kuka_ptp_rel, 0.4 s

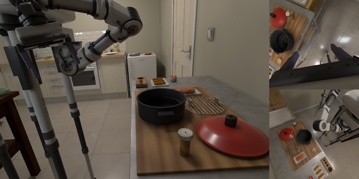R joints 12 114 53 129 68 111 -96, 321 -320 275, 33 -19 -92, -76 -64 -14, 110. Torso joints 631. Camera 546 -765 345, 0 94 -34, 100 -3 -7

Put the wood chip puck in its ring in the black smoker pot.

PTP_REL {A1 -20.21, A2 -3.34, A3 -3.04, A4 3.53, A5 1.12, A6 -4.45, A7 13.27}
